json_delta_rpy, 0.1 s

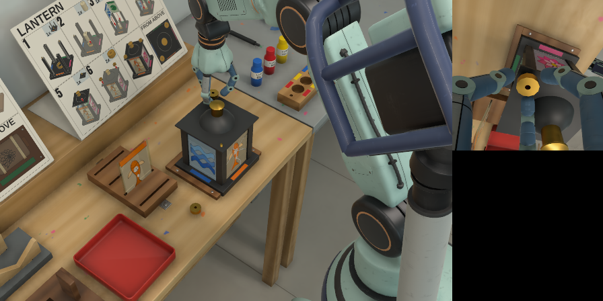R 420 -294 173, 0 0 -100, -89 46 0, 35, tips 0 -25 146, 22 13 146, -22 13 146. Base. Camera 59 656 1099, 22 -63 -74, -94 -33 0

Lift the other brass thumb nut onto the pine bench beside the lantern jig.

{"arm": {"grip": 0.20, "thumb": {"thumb_x": 0.0, "thumb_y": 4.3, "thumb_z": 0.3}, "index": {"index_x": -3.9, "index_y": -2.0, "index_z": 0.0}, "middle": {"middle_x": 4.5, "middle_y": -2.1, "middle_z": -0.3}}}
